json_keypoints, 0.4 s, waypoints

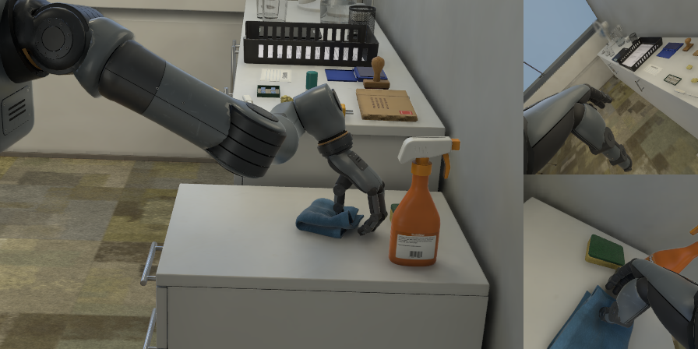R 392 -631 23, 3 14 -99, -24 -96 -15, 35, tips 17 21 123, 26 72 125, 6 73 124, -15 73 121. L 600 -89 500, 0 0 -100, -100 0 0, 96, tips 17 13 122, 29 -106 123, 6 -107 125, -18 -107 121. Camera -1107 -694 654, 93 15 -35, 17 -99 3
{"right": {"points": [388.2, -648.2, 141.6, 398.6, -604.7, 26.9, 385.3, -657.6, 18.9], "thumb": [16.6, 21.0, 123.5], "index": [25.8, 72.4, 124.8], "middle": [5.6, 72.8, 124.4], "ring": [-14.9, 72.5, 120.7]}, "left": {"points": [600.1, -88.6, 619.9, 542.1, -88.6, 499.9, 658.1, -88.6, 499.9], "thumb": [16.8, 12.6, 122.0], "index": [29.1, -106.0, 123.5], "middle": [5.6, -106.9, 124.6], "ring": [-18.0, -107.0, 121.0]}}

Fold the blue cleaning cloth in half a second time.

{"right": {"points": [389.2, -644.1, 140.3, 397.6, -608.1, 24.4, 388.0, -646.3, 18.7], "thumb": [16.6, 28.1, 123.6], "index": [25.0, 63.4, 124.8], "middle": [5.6, 63.7, 124.4], "ring": [-14.6, 65.3, 120.7]}, "left": {"points": [600.1, -88.7, 619.9, 542.1, -88.7, 499.9, 658.1, -88.6, 499.9]}}
